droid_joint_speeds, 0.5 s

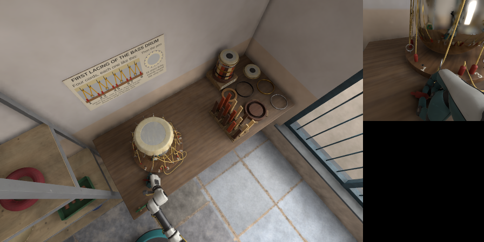R joints 12 19 89 13 -46 58, 566 -344 -2, 41 42 -81, 72 -69 0, 2, tips 18 34 106, 18 57 107, 7 44 63, -10 41 57, -21 41 52. Torso joints 282. Base. Camera 346 -429 1405, 28 -26 -92, -61 -79 3

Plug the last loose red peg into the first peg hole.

[0.00, 0.07, 0.22, 0.03, -0.22, 0.07, 1.00, 0.000, -0.009, 0.005, -0.001, 0.008, 0.006, 0.000, 0.000, -0.002, 0.001, 0.003, -0.001, -0.001, 0.003, -0.002, 0.000, 0.000, 0.000, 0.000]
